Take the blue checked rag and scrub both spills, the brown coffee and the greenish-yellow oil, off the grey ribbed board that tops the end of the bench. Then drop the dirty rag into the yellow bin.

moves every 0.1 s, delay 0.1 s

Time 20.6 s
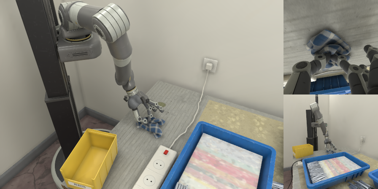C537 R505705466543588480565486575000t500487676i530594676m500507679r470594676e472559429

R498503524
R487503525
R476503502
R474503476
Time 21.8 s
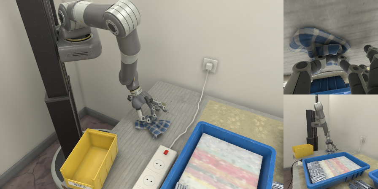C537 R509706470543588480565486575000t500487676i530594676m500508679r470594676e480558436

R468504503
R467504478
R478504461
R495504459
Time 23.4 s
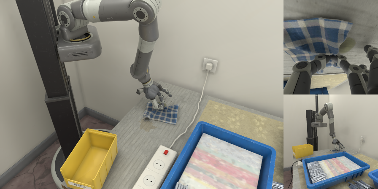C537 R528707501547588498530486594000t500488676i530594676m500508679r470594676e501555463

R487503542501495501500
R468503524
R462504494501499500500
R470504470
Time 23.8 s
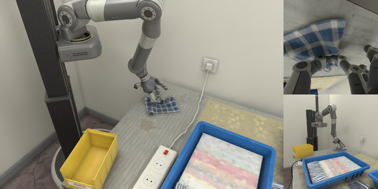C537 R522707515548588502524485596000t500488676i530594676m500508679r470594676e507557474

R490504457t500530483
R513505461
R532505484
R540504510
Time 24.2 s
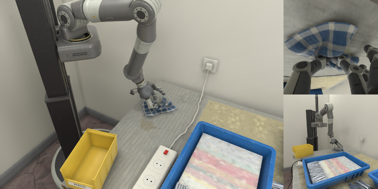C537 R520708500548588503523484596000t500488676i530594676m500508679r470594676e502556464

R534504534
R515504546
R488504541
R468503524
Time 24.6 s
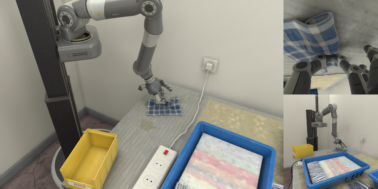C537 R530707513548588502524485596000t500488676i530594676m500508679r470594676e507554478

R462504495
R469504470
R490505457
R513505461
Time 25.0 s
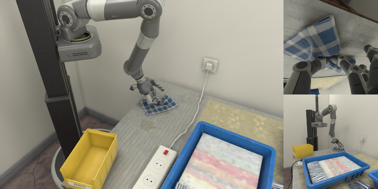C537 R517707509548588503523484596000t500488676i530594676m500508679r470594676e507557476

R533505483
R541505511
R534504535
R515504546
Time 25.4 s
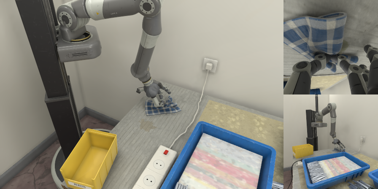C537 R530707506548588502524484596000t500488676i530594676m500508679r470594676e506552476

R488504541
R468503524
R462504494
R470505470
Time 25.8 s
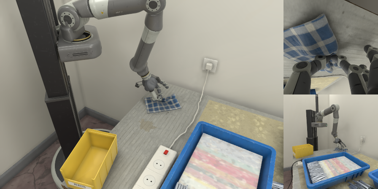C537 R524707519548588502523485596000t500488676i530594676m500508679r470594676e510554489

R490505457
R512505460
R532505484
R541505511
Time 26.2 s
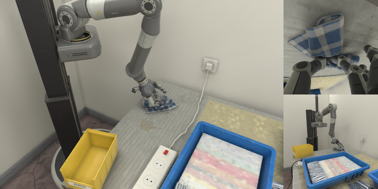C537 R523708505548588503524484596000t500488676i530594676m500508679r470594676e507553479

R534504535
R515503546
R488504540
R468504523
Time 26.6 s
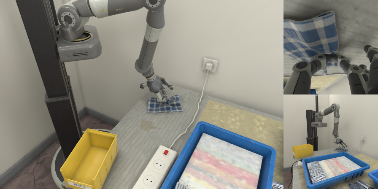C537 R533707518548588502524485596000t500488676i530594676m500508679r470594676e510551493

R461504494
R469504470
R491505457
R514505461
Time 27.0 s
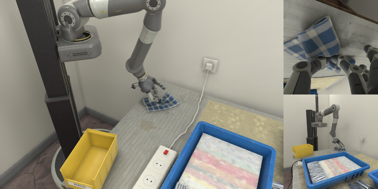C537 R520707514548588503523484596000t500488676i530594676m500508679r470594676e511553492

R533505484
R541505511
R533504536
R518503546
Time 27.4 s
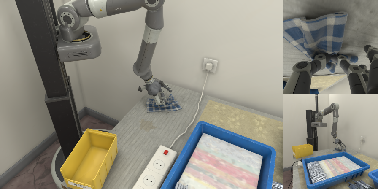C537 R532707511548588502524484596000t500488676i530594676m500508679r470594676e509550490

R501504540
R491504527
R492503514
hold
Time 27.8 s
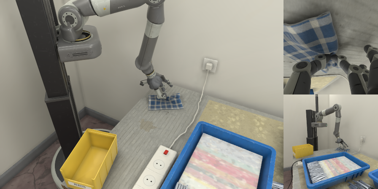C537 R533707525548588502524485596000t500488676i530594676m500508679r470594676e511550505

R498504503
hold
R498501503
R498494503
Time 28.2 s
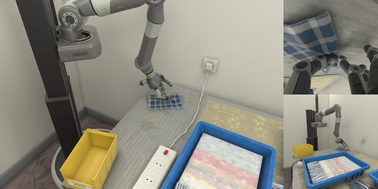C537 R533707525548588502524485596000t500488676i530594676m500508679r470594676e511550506

R499484502500498501500e495482496
R500467500500494501500
R501454498500492500500
R500448497500494500500
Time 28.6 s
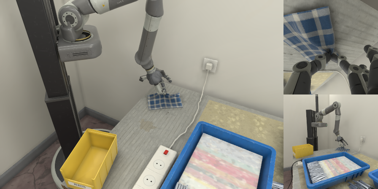C537 R532697525547588505518485597000t500488676i530594676m500508679r470594676e508542504

R500447497500497500500e470446495
R500449496e466449496
R500455495e466456500
R500467498500501501500e474469502
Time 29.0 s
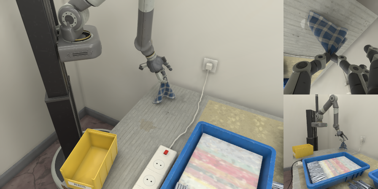C537 R532672523547588507514485598000t500488676i530594676m500508679r470594676e492514503

R500481499e484482502
R501492499e493493501
Re499499500
hold
